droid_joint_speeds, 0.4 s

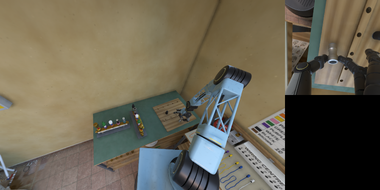R joints 32 62 10 106 -31 13 -33, 621 -240 78, 4 2 -100, 81 59 5, 28, tips 0 -26 176, 30 105 171, 0 26 178, -30 114 166. Torso joints 732. Base. Head 3 47. Camera 20 207 1103, 68 4 -73, 5 -100 0

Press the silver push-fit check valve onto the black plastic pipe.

[-0.07, -0.02, -0.05, 0.09, 0.01, -0.09, 0.05, 0.91, 0.000, 0.000, 0.000, 0.000, 0.000, 0.000, 0.000, 0.000, 0.000, 0.000, 0.000, 0.000, 0.000, 0.000, 0.000, 0.000, 0.00, 0.00]
